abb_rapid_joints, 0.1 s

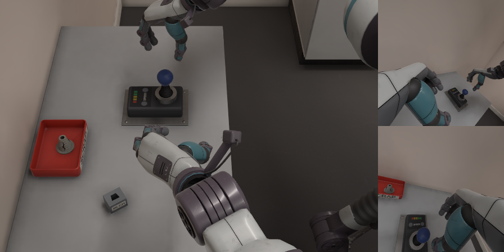R joints 0 98 25 140 -125 87 -81, 535 -413 197, 1 1 -100, 74 -67 0, 63, tips 21 17 153, 31 101 155, 5 100 154. L joints 114 56 -84 127 96 -35 57, 554 -34 305, -38 -67 -64, -87 50 1, 60, tips 22 -18 153, 30 -98 154, 6 -98 154. Torso joints 435. Camera 639 527 1050, -11 -62 -78, -98 18 0
T_ROB_R: MoveAbsJ [-0.3,98.5,24.7,139.6,-124.5,86.6,-80.6], vmax, fine, tool0;
T_ROB_R: g_MoveTo 62.7;
T_ROB_R: Set_thumb [20.6,17.2,153.3];
T_ROB_R: Set_index [30.8,100.7,154.5];
T_ROB_R: Set_middle [5.4,100.0,154.5];
T_ROB_L: MoveAbsJ [114.0,55.8,-83.9,127.4,96.3,-34.9,56.8], vmax, fine, tool0;
T_ROB_L: g_MoveTo 60.0;
T_ROB_L: Set_thumb [21.6,-17.7,152.9];
T_ROB_L: Set_index [30.0,-98.2,154.3];
T_ROB_L: Set_middle [6.2,-98.1,154.3];
Set_torso [435.4];

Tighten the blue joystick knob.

T_ROB_R: MoveAbsJ [5.1,87.8,25.3,138.0,-125.8,94.5,-89.6], vmax, fine, tool0;
T_ROB_R: g_MoveTo 82.4;
T_ROB_R: Set_thumb [21.6,5.2,153.2];
T_ROB_R: Set_index [29.9,111.7,154.5];
T_ROB_R: Set_middle [5.4,112.0,154.5];
T_ROB_L: MoveAbsJ [113.9,55.8,-83.9,127.3,96.4,-34.9,56.6], vmax, fine, tool0;
T_ROB_L: g_MoveTo 60.3;
T_ROB_L: Set_thumb [21.6,-17.0,153.0];
